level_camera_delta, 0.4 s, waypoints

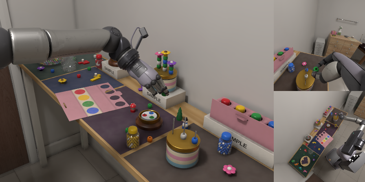R 76 374 706, 57 79 24, 39 0 -92, 6, tips 12 26 104, 13 51 105, 5 38 52, -9 36 47. Base. Camera 609, 0 47 88, 100 -1 0

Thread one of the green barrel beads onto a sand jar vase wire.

R513562501500500500494t501514495i502487496m500500500r500500500
